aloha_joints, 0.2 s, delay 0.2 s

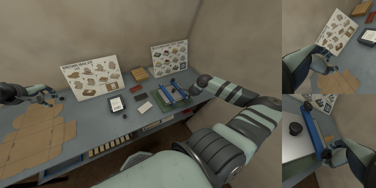R joints 152 91 18 110 74 41 -13, 378 -530 106, -1 0 -100, 49 -87 0, 28, tips 12 20 104, 20 60 105, 6 62 105, -8 36 46. L joints 160 47 37 118 51 -10 -34, 484 243 348, 0 0 -100, -99 17 0, 36, tips 12 -15 104, 20 -63 105, 6 -63 105, -8 -34 55. Torso joints 820. Base. Head -23 53. Camera 123 -29 695, 56 -24 -80, -39 -92 0
[2.800, 0.820, 0.643, 2.062, 0.887, -0.176, -0.593, 0.44, 0.012, -0.015, 0.104, 0.020, -0.063, 0.105, 0.006, -0.063, 0.105, -0.008, -0.034, 0.055, 2.655, 1.591, 0.313, 1.926, 1.284, 0.713, -0.222, 0.35, 0.012, 0.020, 0.104, 0.020, 0.060, 0.105, 0.006, 0.062, 0.105, -0.008, 0.036, 0.046, 0.820, 0.000, 0.000, 0.000, -0.398, 0.919]

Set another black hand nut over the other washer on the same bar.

[2.800, 0.820, 0.643, 2.061, 0.887, -0.176, -0.594, 0.44, 0.012, -0.015, 0.104, 0.020, -0.063, 0.105, 0.006, -0.064, 0.105, -0.008, -0.034, 0.055, 2.654, 1.596, 0.312, 1.926, 1.288, 0.714, -0.226, 0.50, 0.012, 0.012, 0.104, 0.020, 0.068, 0.105, 0.006, 0.069, 0.105, -0.008, 0.035, 0.049, 0.820, 0.000, 0.000, 0.000, -0.398, 0.919]
